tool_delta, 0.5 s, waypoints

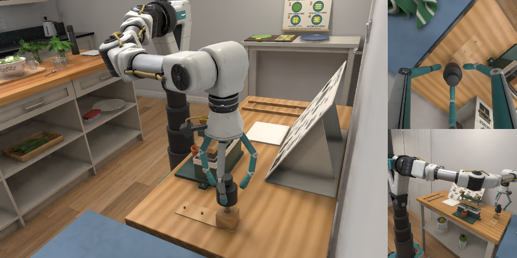R 43 428 540, 0 100 0, 24 0 97, 66, tips 0 -39 199, 34 19 199, -34 20 199. Base. Camera 539, -3 44 89, 100 8 0

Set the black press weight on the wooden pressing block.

R500500502500500500491t500504500i496498500m504497500 B500500500
